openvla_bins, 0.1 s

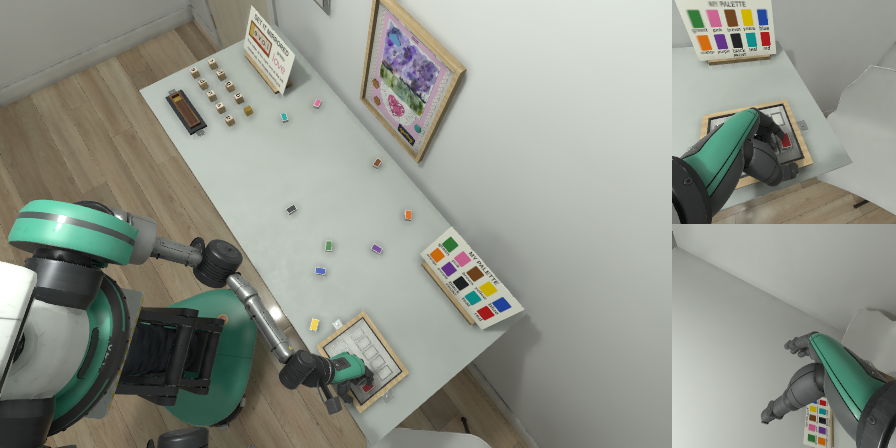R -52 290 367, 76 -65 8, 65 75 -12, 96, tips 15 -12 123, 21 106 124, 4 106 125, -13 107 122, -28 104 102. L 57 412 879, 24 79 56, -80 49 -35, 29, tips 15 -19 125, 13 -81 126, 6 -44 74, -10 -40 66, -22 -39 59. Base. Camera 1004, 3 -35 -94

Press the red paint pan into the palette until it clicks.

128 128 128 128 128 128 255 128 128 128 128 128 128 128 128 128 128 128 128 128 128 128 123 113 128 121 136 134 78 128 128 128 129 130 128 128 128 128 128 128 128 128 128 128 128 128 128
